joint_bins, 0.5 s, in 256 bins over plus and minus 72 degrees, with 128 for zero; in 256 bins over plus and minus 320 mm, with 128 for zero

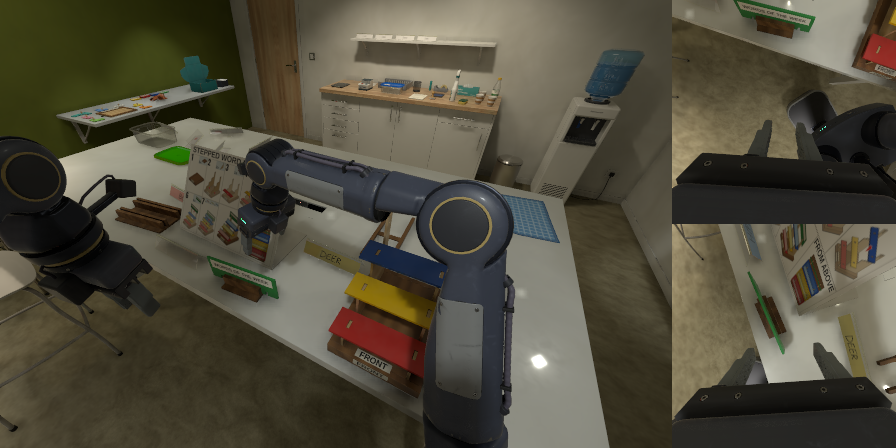R joints -13 32 20 73 -30 68 7, 562 -52 205, 30 16 -94, 46 -89 0, 83. L joints -18 5 10 87 -17 90 -11, 389 149 284, 11 -9 -99, -61 -79 1, 34. Torso joints 592. Base. Head -21 38. Camera 54 -31 620, 74 -29 -61, -36 -93 0

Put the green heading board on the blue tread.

127 141 130 117 127 129 117 99 128 128 128 128 128 128 128 78 128 128 128 128 128 128
